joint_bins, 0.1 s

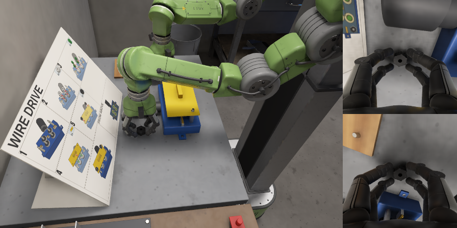R joints -14 -33 65 66 139 120 -51, 405 -113 22, 0 0 -100, -91 -41 0, 25, tips 19 -21 146, 18 20 147, -18 20 146, -18 -20 146. L joints -6 -2 32 72 134 129 144, 497 156 23, 0 0 -100, -100 -8 0, 25, tips 19 20 146, 18 -20 147, -18 -20 146, -18 21 147. Torso joints 811. Base. Camera 498 650 635, -13 -66 -74, -99 13 6

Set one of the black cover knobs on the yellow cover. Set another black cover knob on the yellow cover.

128 128 128 128 128 128 128 50 128 128 128 128 128 128 128 128 128 128 128 128 128 128 128 128 128 127 128 50 128 128 128 128 128 128 128 128 128 128 128 128 128 128 128 128
